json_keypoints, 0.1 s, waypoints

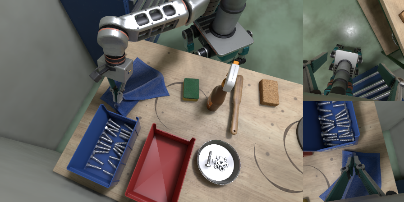R 460 -904 81, 23 -25 -94, -73 -69 0, 4. L 417 -39 251, 0 0 -100, 0 -100 0, 144. Camera 782 -880 709, -37 13 -92, 40 91 -3
{"right": {"points": [432.1, -874.9, 193.6, 468.7, -896.1, 80.7, 451.3, -912.6, 80.7]}, "left": {"points": [417.2, -38.7, 371.1, 417.3, -120.9, 251.3, 417.1, 43.1, 251.0]}}

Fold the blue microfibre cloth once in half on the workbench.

{"right": {"points": [413.5, -894.0, 163.6, 448.9, -916.9, 50.9, 434.3, -930.6, 50.8]}, "left": {"points": [417.3, -38.7, 371.0, 417.4, -120.9, 251.1, 417.2, 43.1, 250.9]}}
